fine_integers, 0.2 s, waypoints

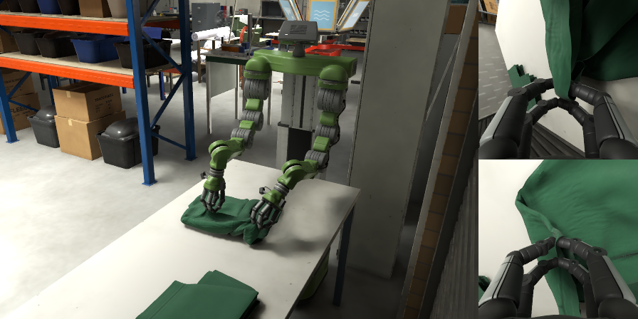R 671 -88 842, 21 -5 -98, -95 22 -22, 0, tips 19 -9 144, 18 5 143, -18 4 142, -18 -5 142. L 695 147 858, 66 -26 -71, -66 25 -71, 0, tips 18 10 144, 18 -6 142, -18 -5 142, -18 5 142. Base. Camera 1835 730 1702, -79 -46 -41, -51 86 1
67098,-8833,84230,-18593,23448,-2540,0,1856,-913,14424,1842,502,14251,-1842,435,14230,-1842,-507,14222,69521,14714,85758,-14494,21112,-8798,45,1783,1005,14418,1842,-640,14193,-1842,-465,14223,-1842,485,14198,0,0,0

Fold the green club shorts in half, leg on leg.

67669,-9454,86980,-19021,22266,-2974,0,1855,1499,13001,1842,-2457,12229,-1842,-2461,12286,-1842,2494,12213,69629,15716,88022,-15311,20967,-8166,0,1804,-1280,13091,1842,2356,12292,-1842,2419,12273,-1842,-2416,12280,39,0,0
